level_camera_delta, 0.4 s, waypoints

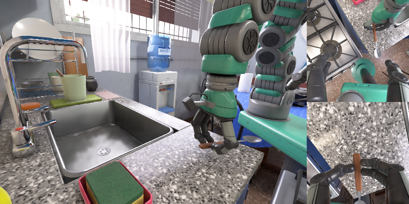R 145 205 308, -1 100 0, -31 0 95, 11, tips 0 -15 129, 12 13 130, -12 13 130. L 320 47 239, -34 94 -2, -12 -3 99, 126, tips 0 75 145, 12 -74 147, -12 -74 147. Camera 384, 1 29 96, 100 -2 0

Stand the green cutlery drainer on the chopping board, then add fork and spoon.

R403429593490519515489t500504498i500497499m500497499 L500500500
